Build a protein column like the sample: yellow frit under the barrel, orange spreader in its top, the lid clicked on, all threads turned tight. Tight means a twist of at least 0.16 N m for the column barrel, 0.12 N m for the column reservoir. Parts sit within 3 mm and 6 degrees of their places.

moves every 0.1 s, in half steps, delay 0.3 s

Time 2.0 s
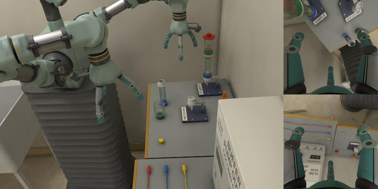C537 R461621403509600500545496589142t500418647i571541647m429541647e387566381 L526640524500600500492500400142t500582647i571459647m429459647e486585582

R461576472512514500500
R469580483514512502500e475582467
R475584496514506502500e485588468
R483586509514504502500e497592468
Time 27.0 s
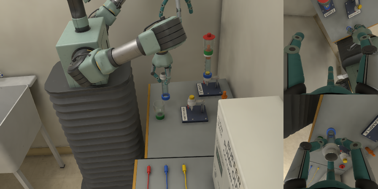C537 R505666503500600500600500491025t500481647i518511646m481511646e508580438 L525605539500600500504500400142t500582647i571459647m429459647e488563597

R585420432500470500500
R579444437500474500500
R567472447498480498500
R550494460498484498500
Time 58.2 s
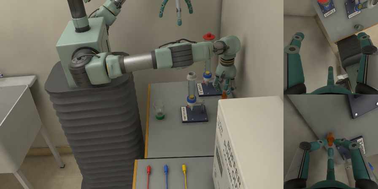C537 R575688498500600500449500586020t500481646i515509646m484509645e518612458 L525605539500600500504500400142t500582647i571459647m429459647e488563597

Rt500506500i495497500
R496498499t500501499i498499499m501499499
R496496499t500505497i493496496m506496496
R496488499t500509494i488493492m512493492
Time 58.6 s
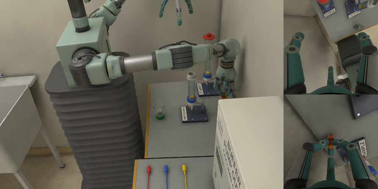C537 R575690498500600500449501586011t500487647i512506647m487507647e518614458 L525605539500600500504500400142t500582647i571459647m429459647e488563597

R494474499500498500500t500511494i486492491m514492492
R488452498500490500500
R477430497500478500500
R463406496500460500500
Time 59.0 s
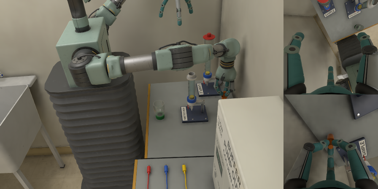C537 R575690498500600500449500586010t500488647i510506647m488507646e518614458 L525605539500600500504500400142t500582647i571459647m429459647e488563597

R450388494502444500500
R438374489502432500500
R431366486500424500500
R425364483500422500500
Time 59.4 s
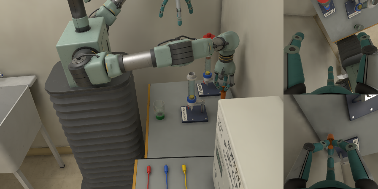C537 R572678498501600500437501577009t500488646i510506646m488506646e517602452 L525605539500600500504500400142t500582647i571459647m429459647e488563597

R423364484500420500500
R420366478500422502500
R419368474498422500500
R416372468498422502500
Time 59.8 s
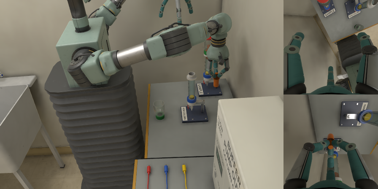C537 R562659496501600500412501548009t500488646i510506646m488506646e513589445 L525605539500600500504500400142t500582647i571459647m429459647e488563597

R416380464500424500500
R419398458500430502500
R426420455500440502500e448450451
R441454457500452502500
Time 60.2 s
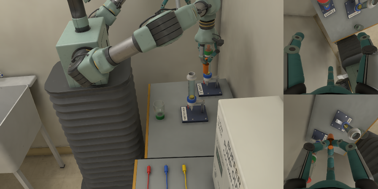C537 R547634491501600500400501498009t500488646i510506646m488506646e502571433 L525605539500600500504500400142t500582647i571459647m429459647e488563597

R456482462500466500500
R474504474500478500500
R486510486i488492492m514494492
R495510495
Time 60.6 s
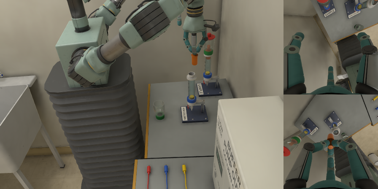C537 R536622484500600501406501467009t500488646i510506646m488506646e495564426 L525605539500600500504500400142t500582647i571459647m429459647e488563597

R496506501
R496502501498500500500
hold
R496498501
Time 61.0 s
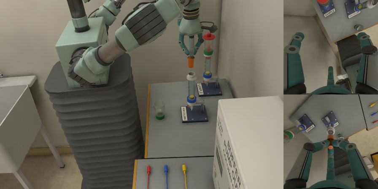C537 R533623481500600501409501458009t500488646i510506646m488507646e493565422 L525605539500600500504500400142t500582647i571459647m429459647e488563597

hold
hold
hold
hold
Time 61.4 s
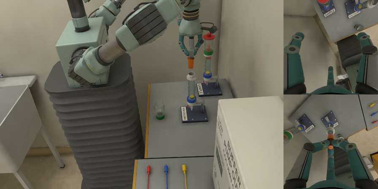C537 R533624481500600500409500458009t500488646i510506646m489507646e493565422 L525605539500600500504500400142t500582647i571459647m429459647e488563597

hold
hold
R498498502
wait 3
R498508500
R500520500
R500532500
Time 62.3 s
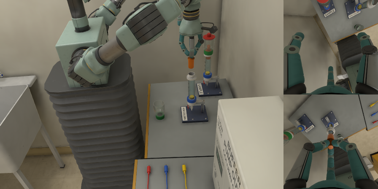C537 R533624481500600500409500458009t500488646i510506646m489507646e493565422 L525605539500600500504500400142t500582647i571459647m429459647e488563597

R500536500
R500530500
R498522500
R498514500
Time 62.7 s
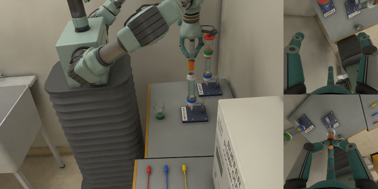C537 R534628481500600500409500458009t500488646i510506646m489507646e495567422 L525605539500600500504500400142t500582647i571459647m429459647e488563597

R496510501
R498506500i487493492m513493493
hold
hold
